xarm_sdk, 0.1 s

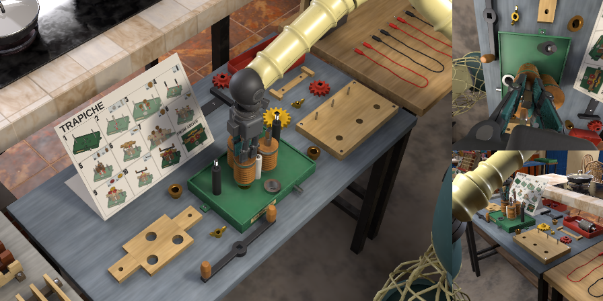R 664 227 156, 0 0 -100, 94 -34 0, 17. Base. Camera 43 1128 1407, 40 -52 -75, -80 -61 0
arm.set_servo_cartesian([664.4, 226.7, 156.1, -179.8, 0.0, 70.0])
arm.set_gripper_position(126)
base.move(0.0, 0.0, 0.0)

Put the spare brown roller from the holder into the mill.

arm.set_servo_cartesian([664.2, 226.2, 152.8, -180.0, -0.1, 70.0])
arm.set_gripper_position(14)
